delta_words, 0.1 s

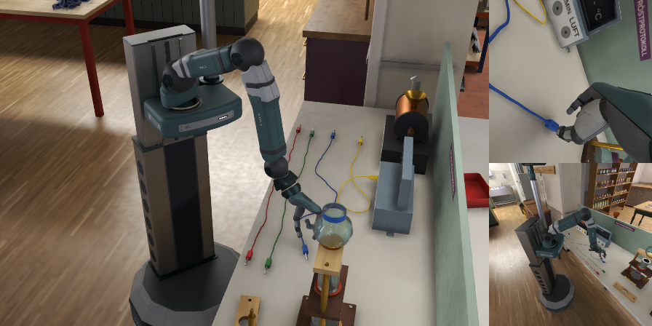R 175 1134 1330, -9 90 -43, 98 0 -20, 17, tips 16 24 124, 15 69 126, 6 43 74. Base. Camera 1970, -1 54 84, 100 2 0

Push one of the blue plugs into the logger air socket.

R left 2 down 9 away 1 tipnear 3 ccw 3 open 5t500496500i500504500m500500500 B500500500
